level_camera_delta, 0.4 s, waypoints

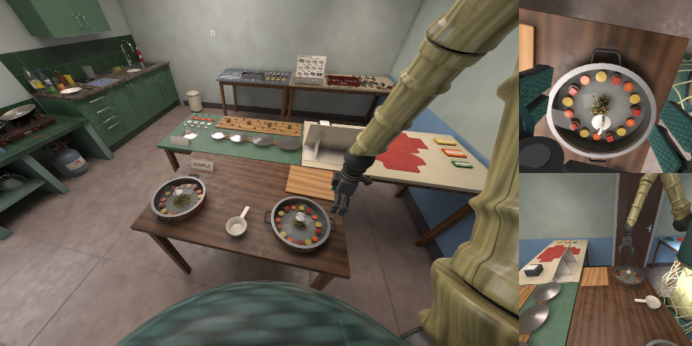R 319 579 435, 0 100 -1, -34 -1 -94, 112. Camera 803, 0 69 72, 100 0 0

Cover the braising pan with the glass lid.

R512494498500500499500
